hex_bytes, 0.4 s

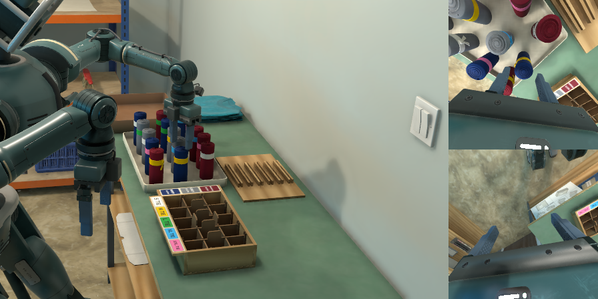R -202 640 1136, 0 100 0, 12 0 99, 110. L -78 783 1837, 0 100 0, 71 0 -70, 54. Base. Camera 921, 2 40 92, 100 -6 0

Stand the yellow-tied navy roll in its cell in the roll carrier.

80080080080080080000080081193C800800800820800800800
